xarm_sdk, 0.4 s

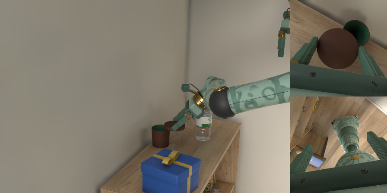R 409 47 1445, 0 0 -100, 0 -100 0, 110. L 556 452 1165, 32 61 -72, 89 -46 0, 81. Camera -639 1014 1663, 90 -33 -28, -34 -94 0
right.set_servo_cartesian([408.8, 47.2, 1444.8, -180.0, 0.1, 0.1])
right.set_gripper_position(850)
left.set_servo_cartesian([556.1, 451.6, 1165.4, 179.9, -43.8, 62.6])
left.set_gripper_position(629)

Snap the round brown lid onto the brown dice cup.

right.set_servo_cartesian([408.7, 47.1, 1444.8, -180.0, 0.1, 0.1])
left.set_servo_cartesian([580.2, 460.8, 1162.5, 180.0, -47.4, 62.6])
left.set_gripper_position(553)
